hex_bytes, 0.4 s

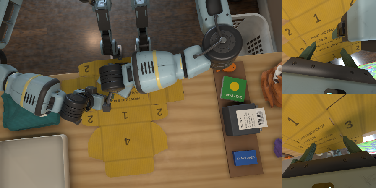R -163 874 134, 25 90 36, -95 15 28, 90. L -88 821 145, -3 100 3, -87 -4 49, 82. Base. Camera 942, 0 99 15, 100 0 0

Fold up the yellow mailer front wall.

8008008008008008002F66DF7F08107F77F37FE4DC800800800
